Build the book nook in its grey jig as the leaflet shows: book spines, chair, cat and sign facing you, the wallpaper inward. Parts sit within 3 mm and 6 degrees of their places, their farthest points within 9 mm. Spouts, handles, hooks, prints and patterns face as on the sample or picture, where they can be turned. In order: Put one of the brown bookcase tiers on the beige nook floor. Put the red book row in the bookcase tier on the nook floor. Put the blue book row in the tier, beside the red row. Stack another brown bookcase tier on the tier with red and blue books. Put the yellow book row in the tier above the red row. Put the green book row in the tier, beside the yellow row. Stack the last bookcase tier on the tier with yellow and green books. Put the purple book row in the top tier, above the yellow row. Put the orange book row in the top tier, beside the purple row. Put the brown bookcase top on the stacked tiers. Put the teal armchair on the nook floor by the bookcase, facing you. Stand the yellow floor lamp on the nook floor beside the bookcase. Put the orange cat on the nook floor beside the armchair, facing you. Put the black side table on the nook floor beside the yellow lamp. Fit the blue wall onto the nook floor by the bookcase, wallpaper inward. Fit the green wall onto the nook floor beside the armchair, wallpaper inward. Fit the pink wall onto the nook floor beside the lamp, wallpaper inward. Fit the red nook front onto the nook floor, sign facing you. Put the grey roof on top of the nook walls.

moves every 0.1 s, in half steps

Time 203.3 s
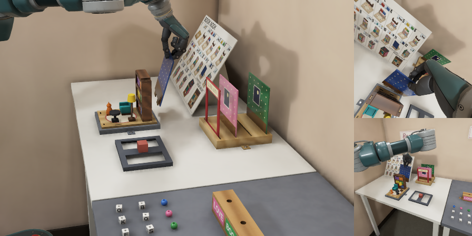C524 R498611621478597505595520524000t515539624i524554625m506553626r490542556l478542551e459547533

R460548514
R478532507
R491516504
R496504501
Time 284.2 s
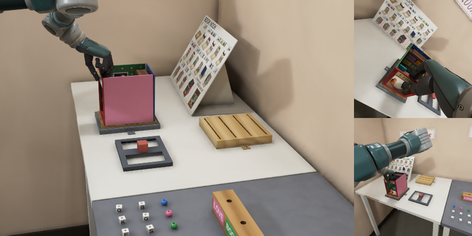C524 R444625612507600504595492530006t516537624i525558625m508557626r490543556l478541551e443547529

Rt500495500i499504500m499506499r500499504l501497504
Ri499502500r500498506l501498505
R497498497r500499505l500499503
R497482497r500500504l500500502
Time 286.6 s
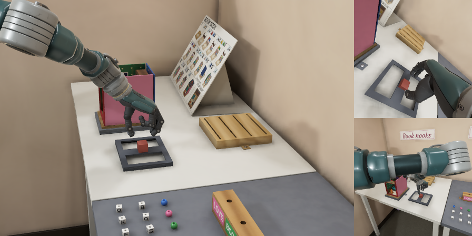C524 R481649559500600500597500525046t515517624i524577625m506577625r490541566l479539560e426559484

hold
hold
hold
hold
R498514502
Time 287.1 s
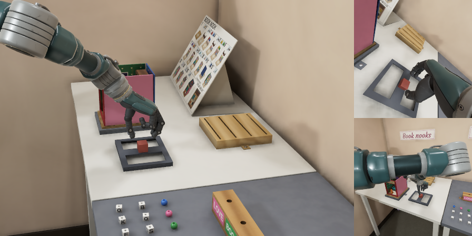C524 R481650559501600500597499525046t515517624i524577625m506577625r490541566l479539560e426559484

R495526503500502500500
R496534501
R496536499
R496532499
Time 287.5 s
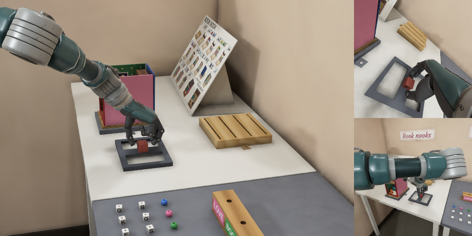C524 R481657560500600500597500524046t515517624i524577625m506577625r490541566l479539560e427564486

R498522498
R497512497
hold
hold
Rt500504500i500498500m500497500
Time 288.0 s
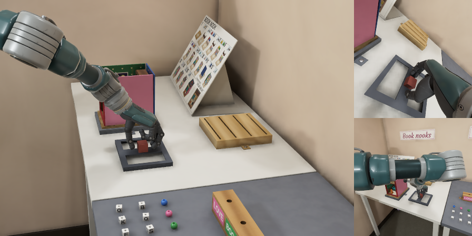C524 R481659560500600500597499524046t515517624i524577625m506577625r490541566l479539560e427566486

Rt500510500i500492500m500492500
Rt500513500i500488500m500488500
Rt500511500i500488500m500488500
Rt501504499i500498500m500498499r500500499
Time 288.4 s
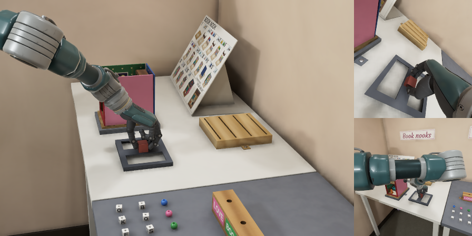C524 R481659560500600500597499524025t515527625i524567626m506567626r490541566l479539560e427566486

Rt502514495i499496498m500495497r500500498l500501498
R498502498t503527489i498490496m500490494r500500497l501500497
Rt503532487i498485495m499485494r500500497l501500497
Ri498484495m499485494r500500497l501501497
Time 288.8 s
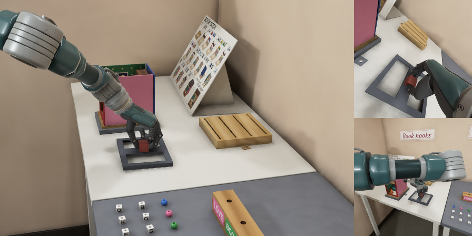C524 R481659560500600500597499524022t515530623i523568625m506567624r490540563l479539557e427566486

Rt503531487i498482494m499483493r500500497l501500498
Rr500500497l500500498
Rr500500497l500500498
hold
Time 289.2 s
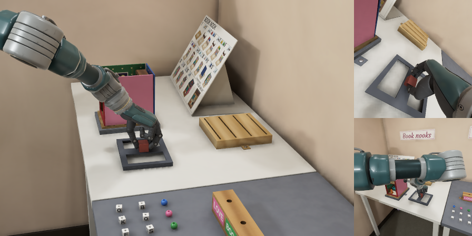C524 R481659560500600500597499524022t515530624i523567625m506567624r490540560l479540554e427566486

R497498497i499483495r500501497l500501498
R498484498500496500500e513486517
R498468498500492500500e510470510
R496450501500484500500t503531487i498484495m499484494r499501498l500501499
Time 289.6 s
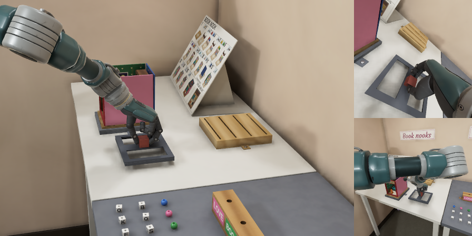C524 R481654560500600500596500528022t515530624i524567625m506567624r491541557l479541552e427562486

R493438505500472500500t503530488m499485494l500501499e497464493
R492426507500466498500
R492424508500462500500t502529488i498485495r500501499e495450495
R492424510500462500500e496458499
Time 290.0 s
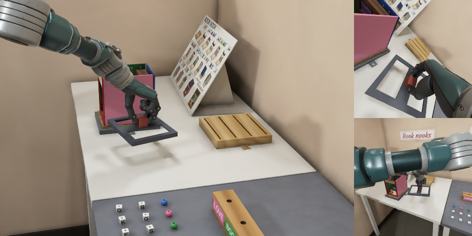C524 R480640562501600500587499549022t515530624i524567625m506567625r490542556l478541551e424553481

R491424512502462500500t502528489i498486496e497458503
R491424514502462500500e499470504
R491424514500462500500e502472509
R487428520500460500500
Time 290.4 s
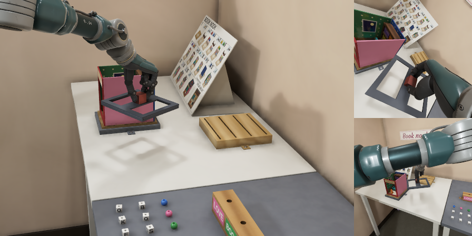C524 R478622566501600500567499574022t514530624i524567625m506567625r490543556l478541551e420546478

R486430528500460500500t503527489m500486494
R481438539500460500500
R479452549500462500500t503527490m500486495
R478470561500462500500
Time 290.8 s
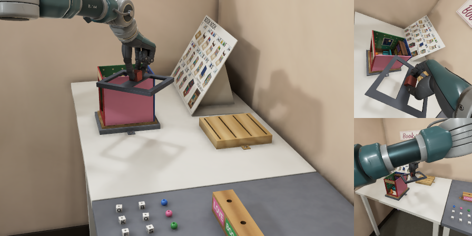C524 R474609576501600501543499590022t515530624i524566625m507567625r490543556l478541551e422542481

R477488569500462502500e550508562
R476498573502462502500t503526490e552510571
R475498574502462500500
R476500573500462498500
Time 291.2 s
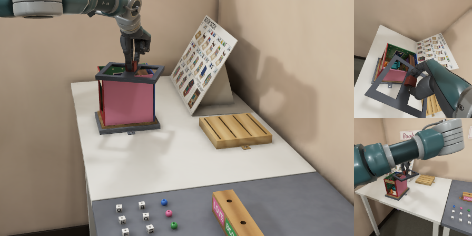C524 R470608592500600501515499599022t515529624i524566625m507567625r490543556l478541551e430543492

R476500573500462498500
R476500573502462500500
R476502571502462500500e540528589
R479502567500464500500t503525491i498487496m499487495e535524592
